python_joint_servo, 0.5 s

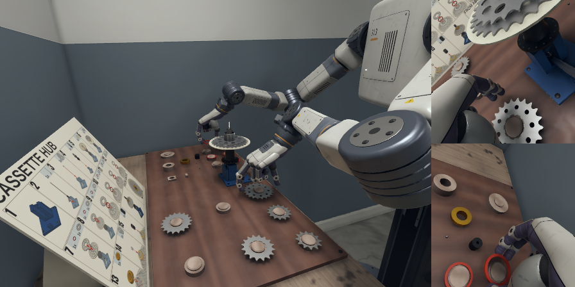R joints 39 26 -40 90 17 -78 44, 644 -185 902, 2 0 -100, 99 -14 2, 38, tips 15 19 125, 24 71 126, 7 72 126, -10 41 62, -22 40 56. L joints 54 35 -89 120 17 -95 100, 449 100 865, 1 0 -100, -97 -26 -1, 96, tips 15 9 124, 24 -103 125, 6 -103 126, -10 -40 66, -22 -39 59. Torso joints 755. Base. Camera 488 693 1210, 13 -93 -34, -99 -13 -5
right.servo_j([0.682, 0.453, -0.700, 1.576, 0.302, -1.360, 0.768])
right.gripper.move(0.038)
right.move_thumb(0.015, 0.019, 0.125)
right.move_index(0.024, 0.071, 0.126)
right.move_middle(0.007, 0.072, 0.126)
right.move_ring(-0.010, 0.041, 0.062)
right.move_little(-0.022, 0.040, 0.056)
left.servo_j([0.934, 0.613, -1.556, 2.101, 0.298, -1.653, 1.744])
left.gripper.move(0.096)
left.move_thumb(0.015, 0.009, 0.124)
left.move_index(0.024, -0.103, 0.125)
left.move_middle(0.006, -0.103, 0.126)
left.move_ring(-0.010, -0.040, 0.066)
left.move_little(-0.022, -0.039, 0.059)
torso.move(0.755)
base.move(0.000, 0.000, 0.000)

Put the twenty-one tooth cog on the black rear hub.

right.servo_j([0.788, 0.418, -0.722, 1.792, 0.474, -1.537, 0.613])
right.gripper.move(0.023)
right.move_thumb(0.016, 0.023, 0.124)
right.move_index(0.023, 0.069, 0.125)
right.move_middle(0.007, 0.070, 0.125)
right.move_little(-0.021, 0.039, 0.057)
left.servo_j([0.934, 0.614, -1.556, 2.100, 0.298, -1.652, 1.743])
left.move_index(0.023, -0.102, 0.125)
left.move_middle(0.006, -0.103, 0.125)
left.move_ring(-0.010, -0.040, 0.065)
left.move_little(-0.021, -0.039, 0.059)
